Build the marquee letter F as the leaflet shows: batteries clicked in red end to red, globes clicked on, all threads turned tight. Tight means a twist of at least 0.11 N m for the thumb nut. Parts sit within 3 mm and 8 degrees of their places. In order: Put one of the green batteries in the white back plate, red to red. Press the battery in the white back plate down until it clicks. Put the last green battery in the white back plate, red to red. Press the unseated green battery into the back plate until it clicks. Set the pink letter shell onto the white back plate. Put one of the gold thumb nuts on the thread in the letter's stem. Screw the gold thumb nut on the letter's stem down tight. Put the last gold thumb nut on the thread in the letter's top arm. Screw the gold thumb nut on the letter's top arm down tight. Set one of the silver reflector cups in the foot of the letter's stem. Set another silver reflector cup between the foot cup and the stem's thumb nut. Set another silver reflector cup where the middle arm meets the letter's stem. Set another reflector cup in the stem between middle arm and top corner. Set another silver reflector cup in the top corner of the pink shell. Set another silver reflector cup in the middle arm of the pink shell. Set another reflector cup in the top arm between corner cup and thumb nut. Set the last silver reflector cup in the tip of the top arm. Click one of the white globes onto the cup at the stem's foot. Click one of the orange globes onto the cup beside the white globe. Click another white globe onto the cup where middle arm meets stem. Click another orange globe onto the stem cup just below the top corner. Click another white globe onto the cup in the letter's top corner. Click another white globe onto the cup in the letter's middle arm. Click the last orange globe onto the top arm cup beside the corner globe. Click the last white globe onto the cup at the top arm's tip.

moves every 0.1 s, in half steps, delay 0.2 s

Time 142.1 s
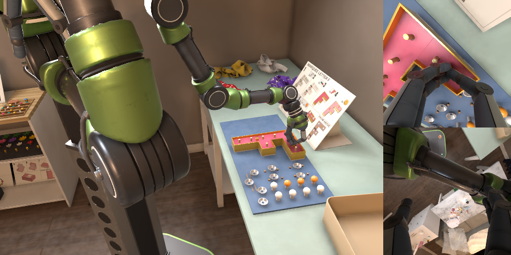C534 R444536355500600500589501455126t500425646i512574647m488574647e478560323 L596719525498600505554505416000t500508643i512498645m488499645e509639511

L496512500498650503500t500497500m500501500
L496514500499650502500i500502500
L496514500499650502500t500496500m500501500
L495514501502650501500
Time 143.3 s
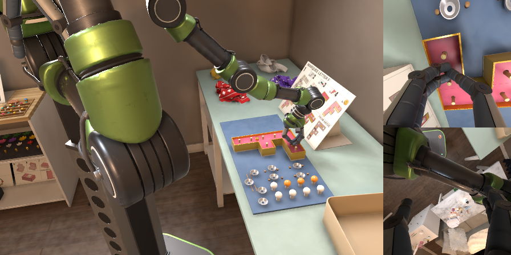C534 R444536355500600500589501455126t500425646i512574647m488574647e478560323 L596719525505600498407506535000t500508644i512498645m488500645e533625508

L499514502502650501500
L499514502502652501500
L500514500502652501500
L500514500503652499500t500495499
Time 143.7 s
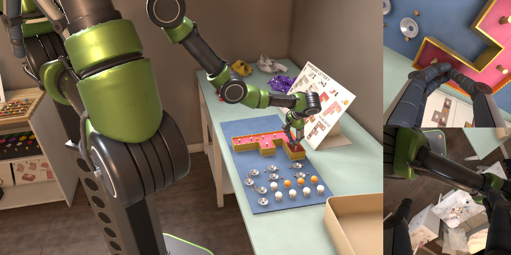C534 R444536355500600500589501455126t500425646i512574647m488574647e478560323 L596719526502600496463505593000t500508644i512499645m488500645e521634504

L500512500501650498500
L498512499501648498500
L498512499501644498500t500494498i500502500
L498512499501634498500
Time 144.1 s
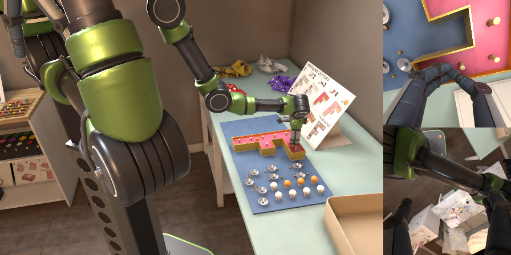C534 R445536356499600500589501455126t500425646i512574647m488574647e478560323 L596719526498600496544505590000t500508645i512499645m488500645e507640503

L498510499501618498500t500492497i500504499m500503499
L497500501499582497500
L497488501499542497500t500491496i500505498m500505498
L497484501499490497500
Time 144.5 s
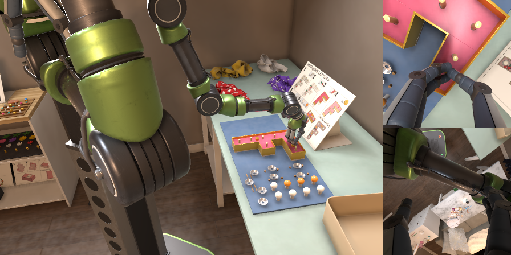C534 R445536356499600500589501455126t500425646i512574647m488574647e478560323 L596719525496600499590504543000t500508645i512499645m488500645e500643504

L497484501498444499500t500490495i500506497
L496490502500404500500t500492496i500505497
L496494502500380500500t500491496m500505497
L498498503503364499500t500491496i500506497m500506497
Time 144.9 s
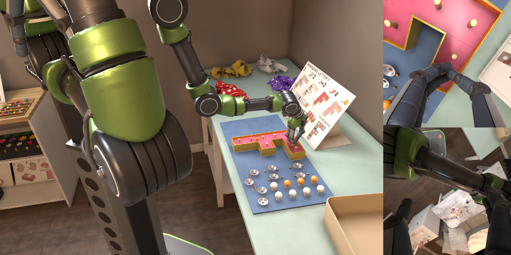C534 R445536356499600500589501455126t500425646i512574647m488574647e477560323 L596717525497600497581504559000t500506644i512500645m488500645e500643503

L500500504503356499500t500490496i500507497
L501498503503352499500t500490495i500508496m500507496
L501498503502352501500i500507496
L497498501502350501500t500497499i500503499m500502499
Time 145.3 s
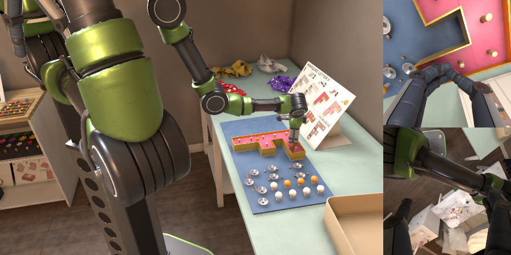C534 R445536356499600500589501455126t500425646i512574647m488574647e477560323 L596717525500600496517504599000t500505644i512499645m488499645e510639502

L495498501499350502500t500501501i500499501m500499501
L495496501499350502500m500499500
L495496501497352501500t500501500
L496496500497352501500
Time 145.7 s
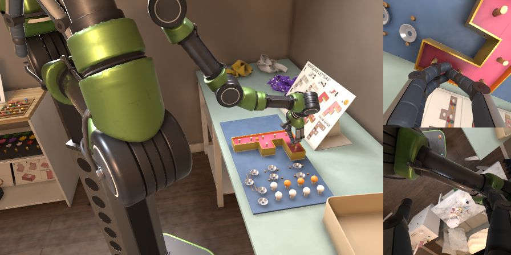C534 R445536356499600500589501455126t500425646i512574647m488574647e477560323 L596717526504600497438505578000t500506645i512498646m488498646e523632505

L494498499496352500500t500500499i500500499
L495498497497350501500
L495498497497350501500t500499500
L497498498497350501500i500501500m500501500
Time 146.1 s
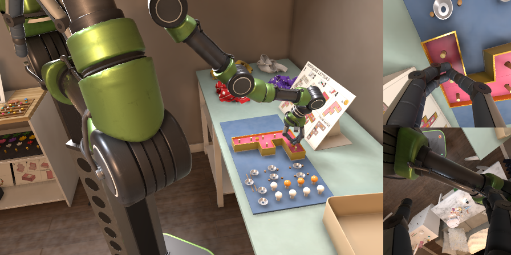C534 R445536356499600500589501455126t500425646i512574647m488574647e477560323 L596717525507600500400506507000t500507644i512498646m488498645e531626510

L497498498497352501500
L498498499496352502500t500499500
L499498497495350501500
L499498497496350500500
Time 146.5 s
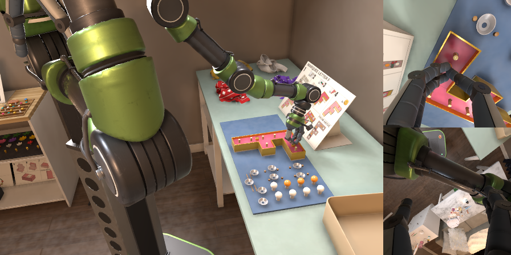C534 R445536356499600500589501455126t500425646i512574647m488574647e477560323 L596717525504600505428506431000t500506644i512498646m488498646e529627514

L498498499496350500500
L498498499497350498500
L500498500497350498500
L499498497498352496500
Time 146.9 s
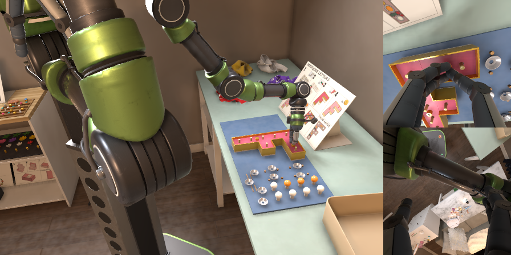C534 R445536356499600500589501455126t500425646i512574647m488574647e477560323 L596717525499600505503505400000t500506644i512498646m488498646e518634514

L500498500500352496500
L500498500500352496500
L500498500500354496500
L502498501500366496500
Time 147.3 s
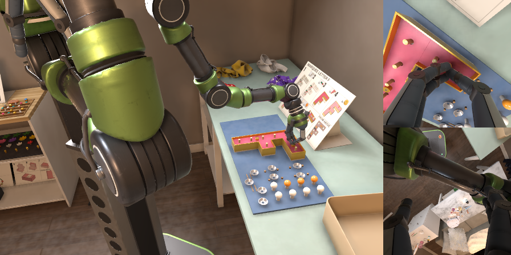C534 R445536356499600500589501455126t500425646i512574647m488574647e477560323 L596717525495600503576505435000t500506644i512498646m488498646e505640509

L502498501502380497500
L503498502503412495500
L502498501502448497500
hold
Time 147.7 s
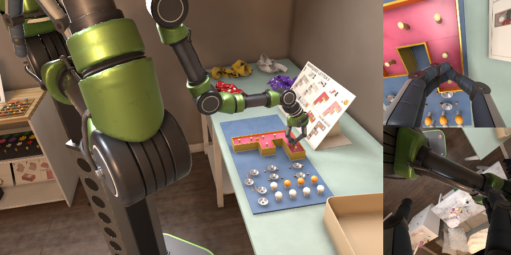C534 R445536356499600500589501455126t500425646i512574647m488574647e477560323 L596717525495600500600505498000t500506644i512498646m488498646e499643505

hold
hold
hold
L497512501
